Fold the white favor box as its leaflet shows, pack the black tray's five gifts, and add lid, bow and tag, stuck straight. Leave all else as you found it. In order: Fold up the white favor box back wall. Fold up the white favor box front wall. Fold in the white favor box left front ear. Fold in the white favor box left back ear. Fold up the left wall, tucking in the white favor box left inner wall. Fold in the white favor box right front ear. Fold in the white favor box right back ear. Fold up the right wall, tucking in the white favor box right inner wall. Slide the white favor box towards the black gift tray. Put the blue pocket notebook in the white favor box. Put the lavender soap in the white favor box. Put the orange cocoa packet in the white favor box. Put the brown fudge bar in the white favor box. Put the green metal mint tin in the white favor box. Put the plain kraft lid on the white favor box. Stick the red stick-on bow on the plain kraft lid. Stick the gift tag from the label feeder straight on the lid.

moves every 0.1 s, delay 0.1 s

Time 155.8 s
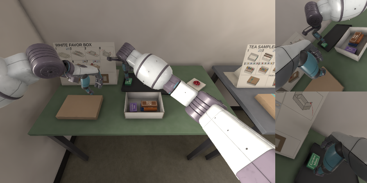C547 R483630416500600500510500599085t521506653i530611655m506611654e570598318 L446606353500600501457501410031t521467653i530416654m506416655e341563262 E500547

R496531498t500501500i500499500m500498500
R497531499t500504500i500496500m500495500
R499524500e499507496
R500514499t500504500i500496500m500495500e501503498
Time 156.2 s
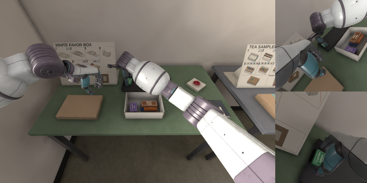C547 R482642415500600500510500599082t521507653i530609655m506609654e568603316 L446606353500600501457501410031t521467653i530416654m506416655e341563261 E500547

R501506500t500503500i500496500m500495500
Rt500503500i500496500m500495500
Rt500504500i500496500m500495500
Ri500495500m500495500
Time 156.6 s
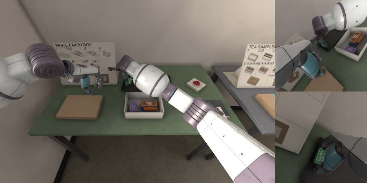C547 R482645415500600501510499599073t521511653i530605655m506603654e568604315 L445605353500600501457501410031t521467653i530416654m506416655e341563262 E500547

Rt500504500m500495500
Rt500499500i500495500m500501500
Ri500495500m500501500
Ri500495500
Ri500495500
Rt500506500i500497500m500498500
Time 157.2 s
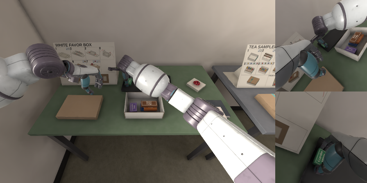C547 R482645415500600501510499599069t521511653i530599655m506601654e568604315 L446606353500600501457501410031t521467653i530416654m506416655e341563262 E500547

Rt501520498i500489498m500494499
R500501499t502533495i500480497m500490498
R500497500t503536494i500477496m500488498
R500490500t503537493i500475495m500486497
R500477498
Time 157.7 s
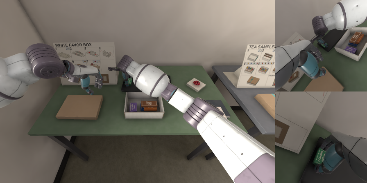C547 R482645415500600500510500599064t521514653i530598654m506599654e568604315 L446606353500600501457501410031t521467653i530416654m506416655e341563262 E500547

R501468495
R503466485e511491504
R505469474500499499500
R508473461500498499500
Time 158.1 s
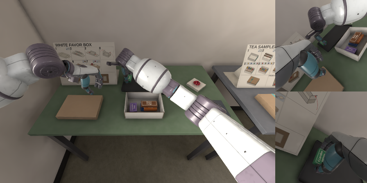C547 R483633412500600501510499599064t521514653i530598654m506598654e571601316 L446606353500600501457501410031t521467653i530416654m506416655e341563261 E500547

R510478451499497500500
R512484445499497500500e530508487
R513488442499497500500e529508486
R513494441498497499500e527510484
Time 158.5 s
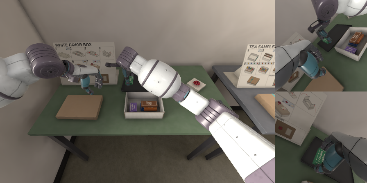C547 R487623392500600502506498600064t521514653i530598654m506598654e582604312 L446605353500600501457501410031t521467653i530416654m506416655e341563261 E500547

R512500441498497499500e524512482
R511503443498497499500e522512481
R510505448498497500500e520512482
R508505462498498500500
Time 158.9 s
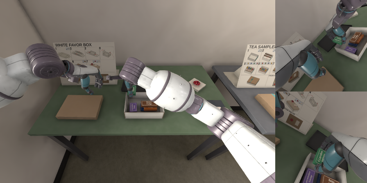C547 R492622367500600502502498600064t521514653i530598654m506598654e594609304 L446606353500600501457501410031t521467653i530416654m506416655e341563261 E500547

R505505476498498499500
R502502489
hold
hold
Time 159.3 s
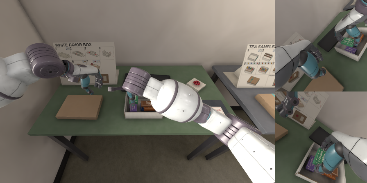C547 R495623355500600501499499600064t521514653i530598654m506598654e599612300 L445605353500600501457501410031t521467653i530416654m506416655e341563262 E500547

hold
R499506499
R498513498
R497523497
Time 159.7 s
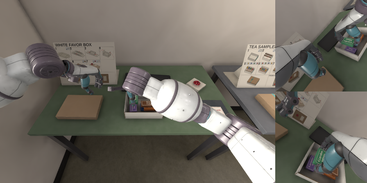C547 R495624355500600501499499600064t521514653i530598654m506598654e598612300 L446605353500600501457501410031t521467653i530416654m506416655e341563262 E500547

R497530498e503510489
R498530498e503508490
R499524499t502528496i499482497m501490498
R500516499t500510500i500494500m500496500
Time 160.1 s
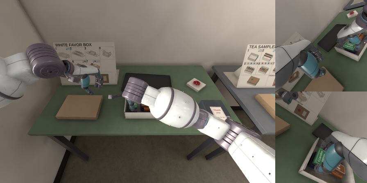C547 R494636354501600500499500600064t521514653i530598654m506598654e599616296 L446605353500600501457501410031t521467653i530416654m506416655e341563261 E500547

R500508500t500499500i500501500m500501500
hold
Ri500501500m500501500
Rt500500499i500501500m500501500
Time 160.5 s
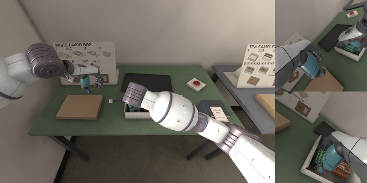C547 R493640354500600500499500600068t521512653i530600654m506600654e600618294 L446605353500600501457501410031t521467653i530416654m506416655e341563262 E500547

Rt500498500i500503500m500503500
Rt500495500i500506500m500507500
Rt500497500m500505500
R500499500t500499500 L500500501t500502500i500498500m500499499
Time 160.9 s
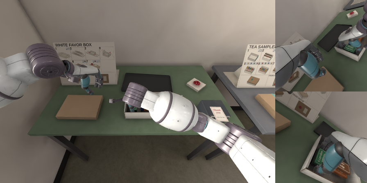C547 R493640354500600500499500600074t521509653i530603654m506603654e600618294 L446605353500600501457501410031t521467653i530416654m506416655e341563262 E500547

R500493500t500501500 L502501505t500506500i500495500m500495499
R501484500500501500500 L504503512499498499500t500509500i500492500m500492500
R504472501500502500500 L507506523499496498500t500510500i500490500m500490500
R509463502500504501500t500501500i500499500m500499500e500487512 L509508532499495497500t500511500i500489500m500489500e514510523
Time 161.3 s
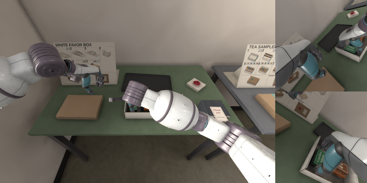C547 R494637354500600500500500600076t521509653i530606654m506606654e599617295 L446606356501600500458500409041t521472653i530411654m506412654e342564264 E500547

R522461503500510502500e507487508 L511509536498494497500t501511500i500489500m500489500e517510526
R538465505501517503500e514491500 L511509538499493497500t501511500i500490500m500490500e519512527
R550471505501522504500e519495493 L512509537499494497500e520513525
R554476505500524504500e521496491 L511508534500494498500e519511523
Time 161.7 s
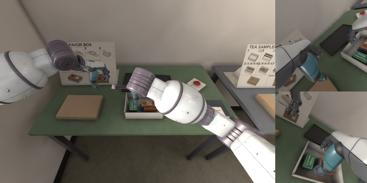C547 R503621355497600502514499599075t521510653i530605654m506605654e602613297 L451610370505600498466499406068t521486653i530398655m506398654e350569275 E500547

R544483505500520503500e519492494 L508505526500495498500t500501500
R528490503500513501500e519484501 L504504516
R512495502500506500500e513484504 L501502508
Re505493503 L500501502501499500500
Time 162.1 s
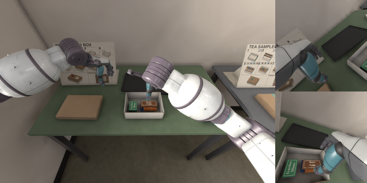C547 R521613357492600504542500591075t521510653i530605654m506605654e611609294 L454613382508600496472499404074t522490653i530395655m506395654e356573282 E500547

R500500500
hold
hold
hold
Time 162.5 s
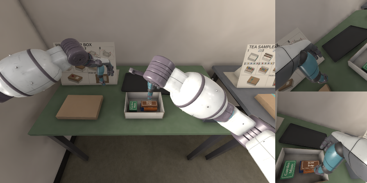C547 R522613357492600504543500590075t521510653i530605654m506605654e613607295 L454613383508600497473500404074t522490653i530395655m506395654e356573283 E500547

B497499504
B487495514
B474489529
R501497495501501500500 B462482544
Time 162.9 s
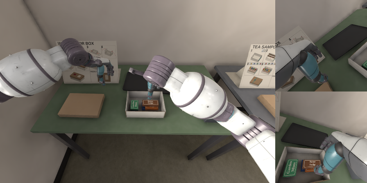C547 R522614357493600503543500590075t521510653i530605654m506605654e613607294 L455614382508600497473499404074t522489653i530395655m506395654e357572284 E500547

R501496494 B453478554
B447475560
B446475562
B449476559
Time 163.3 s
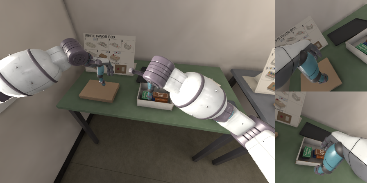C547 R522613357493600504544499590075t521510653i530605654m506605654e614607296 L454613383509600497473500404074t522489653i530395655m506395654e357573290 E500547

B455479552
B464483542
B476489529
B489495514
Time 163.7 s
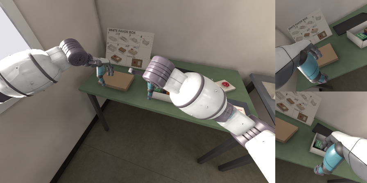C547 R522613358493600505544499590075t521510653i530605654m506605654e613607297 L454612383509600498473500404074t522489653i530395655m506395654e356573287 E500547

hold
hold
hold
hold
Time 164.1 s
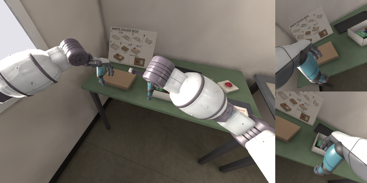C547 R522613357493600504544499590075t521510653i530605654m506605654e613607294 L454613382509600497473500404074t522489653i530395655m506395654e356573282 E500547

hold
hold
hold
hold
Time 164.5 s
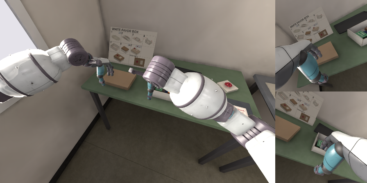C547 R522613357493600504544499590075t521510653i530605654m506605654e612607296 L454613383508600497473500404074t522489653i530395655m506395654e356573283 E500547

hold
R496501507 L496501507
R492503516 L492503517
R484506531 L485506532
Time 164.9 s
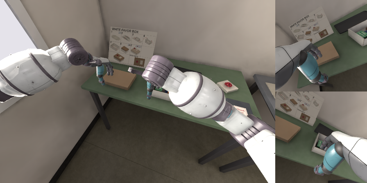C547 R521613360492600504544499590075t521510653i530605654m506605654e611607296 L453613385508600497473500404074t522489653i530395655m506395654e356573284 E500547

R479509545e476496519 L478509545
R474510553e471493522 L474511553
R473511555e467493522 L472511555
R472511555e465493522 L472510556
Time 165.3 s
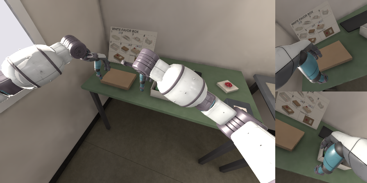C547 R511617379493600503544500590075t521510653i530605654m506605654e601606303 L444617404509600496473499404074t522489653i530395655m506395654e361574289 E500547

R473510555501500501500e465492521 L472510555
R474509553e465490520 L473509554
R476509548e467490517 L475509549502500501500
R482507536e475492512 L482507536
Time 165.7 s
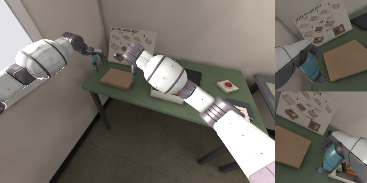C547 R500622402493600502544501590075t521510653i530605654m506605654e585601313 L432622428509600496473498404074t522489653i530395655m506395654e372574299 E500547

R489503522 L489503522
R495500509 L495501510
R499500502
hold
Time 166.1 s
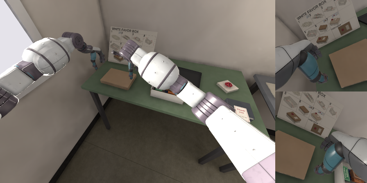C547 R495623410493600503544501590075t521510653i530605654m506605654e577598317 L427623436509600497473499404074t522489653i530395655m506395654e379573305 E500547

hold
hold
L500500500
R501503500 L501502500
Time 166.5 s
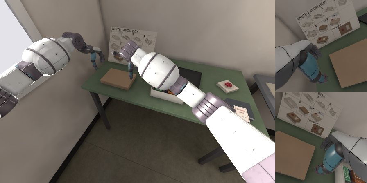C547 R495623410492600504544500590075t521510653i530605654m506605654e577599317 L427623436508600498473500404074t522489653i530395655m506395654e378573305 E500547

R501508500 L502508499
R501518500 L503518499
R501528500 L505528500
R501534500 L505534500
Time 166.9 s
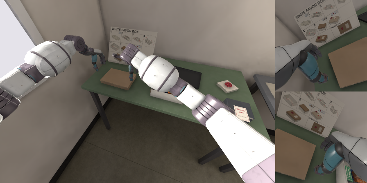C547 R495629411492600504544500590075t521510653i530605654m506605654e577601316 L428629436508600498473500404074t522489653i530395655m506395654e379575305 E500547

R500534501e500511493 L504533499e504511498
R498528501e498507495 L505528498
R495519501e495505497 L507518498
R492511502e492503500 L508510497
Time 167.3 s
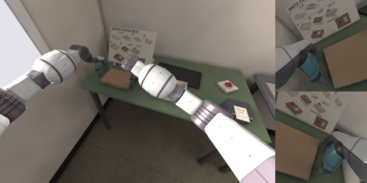C547 R495642411492600504544500590075t521510653i530605654m506605654e577606313 L431642436508600497473500404074t522489653i530395655m506395654e381580304 E500547

R490504503 L509505496
R491500504 L508501496
R493499503 L507500497500500499500
Rt504500500 L507501498500500499500
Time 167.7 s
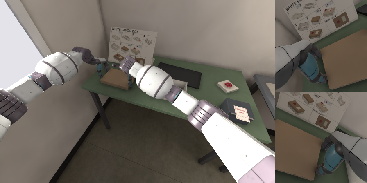C547 R492644412492600503544500590074t518511653i529605654m506605654e573606313 L433643434508600498473500404074t519489653i528394654m506395654e382582304 E500547

R495500501
Rt506500501 Lt505501501i503501500
Rt507500501 L505500499t506501501
Rt508500501i503500501 Lt507501501
R496497500t509500501 L505498499t508501501i504501501
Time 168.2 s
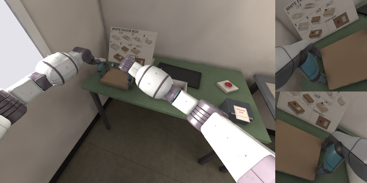C547 R492644413492600504544500590074t517511653i528605654m506605654e572606313 L433643434508600498474500403074t518489653i528394654m506395654e382582304 E500547

R496492500 L506493499
R497484500t510500500i503500500 L507485498t508502500
R499475499t507500500i502501500 L510476496t506502500i502500500
R506469496500499501500t504504500i501498500m500498500e511489505 L517471491500500499500t503497500i501503500m500501500
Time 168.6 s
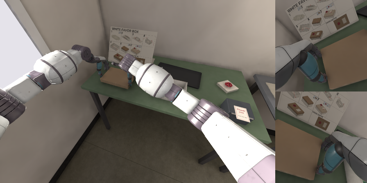C547 R492640412493600504544500590074t518511653i529606655m506605654e573605313 L434639434508600498474500403074t519489653i529394655m506395654e381581304 E500547

R517469492500497501500t504509500i500495500m500497500 L526470485500498499500t503492500i500506500m500503500
R526471489500496500500t504507500 L534472479500497500500t503491500
R532474486500496500500t504504501i501496500m500500499 L539474476500497500500t504495500m500501500e494492499
R535476485500496501500t504500501m500501500 L542477474499497499500t504499500i502503500
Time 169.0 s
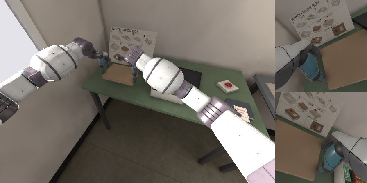C547 R502627408492600504541499591067t517516653i528604655m506603654e582602314 L443627428508600499478501402066t517483653i528396655m506397654e378578303 E500547

R537479484499495501500t504498500i502499500m500502500 L543480473499497499500t504502500i502501500m500499500
R538483484499495500500t505498500i502500500e540493486 L543484473499497499500t504503500m500498500
R538486483499495500500t505498500e541492484 L544487473499497499500i502500500
R539491482499494500500t505498500e541495480 L546491472499497500500t504503501
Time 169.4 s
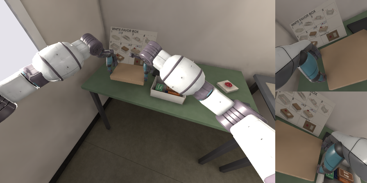C547 R519620401492600504535499594069t516515653i528604655m506604654e600600308 L459619417509600499484501401069t517485653i528396655m506396654e377577303 E500547

R541495482500494500500i502501500e541497476 L547496470499496500500
R540498483500495501500t505497500e540496474 L547498471499496499500
R538498483499495501500m500501500 L545499472499497499500i502499500
R531499485499495501500 L538500476500498500500t504503500
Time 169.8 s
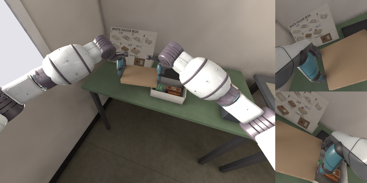C547 R538618394492600503529499596070t517514652i528604655m506604654e618598298 L477617406509600500492501400070t517486653i528396655m506395654e381579305 E500547

R520499490 L528500483500499500500
R509500495500498500500 L517500490
R501499498 L509500495499500499500
L505500498
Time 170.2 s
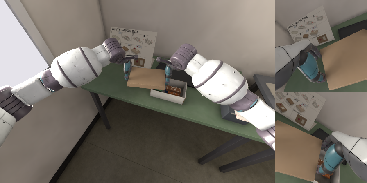C547 R547618390492600503525499597070t517514652i528603655m506605654e628597290 L485618400508600500495501400070t517486653i527396655m506395654e385581307 E500547

hold
hold
B500500495
B500500481
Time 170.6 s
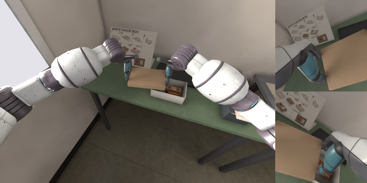C547 R547618390492600503525500597070t517514652i528603655m506605654e628597290 L486618400509600500495500400070t517486653i527396655m506395654e385581307 E500547

L505499499 B499501463
B499501451
B499501449
B499501458
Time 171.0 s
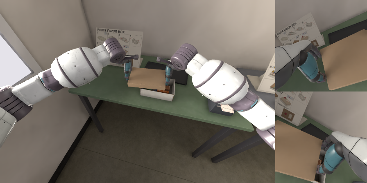C547 R547618390492600503525500597070t517514652i528603655m506605654e627597293 L486618400509600500495500400070t517486653i527396655m506395654e383581305 E500547

B500501474
hold
hold
hold
